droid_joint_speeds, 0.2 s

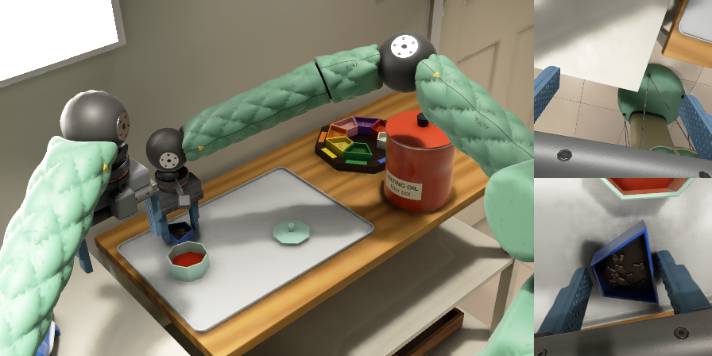R joints 112 9 -120 78 -63 71 64, 868 97 31, 1 0 -100, 10 99 0, 61. L joints 119 66 -84 117 -65 112 -124, 584 365 319, 0 0 -100, 0 -100 0, 110. Torso joints 497. Camera -181 707 982, 64 -52 -57, -66 -75 -5

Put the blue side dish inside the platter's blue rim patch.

[-0.01, 0.00, 0.01, -0.01, 0.01, 0.01, -0.01, 0.62, 0.00, 0.00, 0.00, 0.00, 0.00, 0.00, 0.00, 0.00, 0.000]
